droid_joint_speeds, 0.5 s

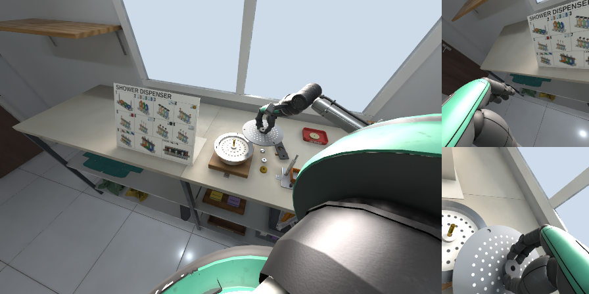R joints -36 60 41 122 57 -65 20, 390 -450 166, 2 -1 -100, 99 -13 3, 21, tips 15 29 124, 24 64 126, 6 67 125, -10 43 56, -22 42 51. L joints 90 66 -53 132 79 -100 60, 380 196 391, 0 0 -100, -100 0 0, 96, tips 15 12 123, 21 -106 124, 4 -106 125, -13 -107 122, -28 -104 102. Torso joints 356. Base. Head -32 45. Camera 82 -43 554, 58 -37 -72, -53 -85 2

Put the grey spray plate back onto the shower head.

[0.24, 0.61, -0.62, 0.01, 0.25, 0.46, 0.03, 0.93, 0.000, 0.000, 0.000, 0.000, 0.000, 0.000, 0.000, 0.000, 0.000, 0.000, 0.000, 0.000, 0.000, 0.000, 0.000, 0.00, 0.00, 0.00, 0.00, 0.00, 0.00, 0.00, 0.00, 0.000, 0.000, 0.000, 0.000, 0.000, 0.000, 0.000, 0.000, 0.000, 0.000, 0.000, 0.000, 0.000, 0.000, 0.000, 0.001, 0.000, 0.000, 0.000, 0.00, 0.00]
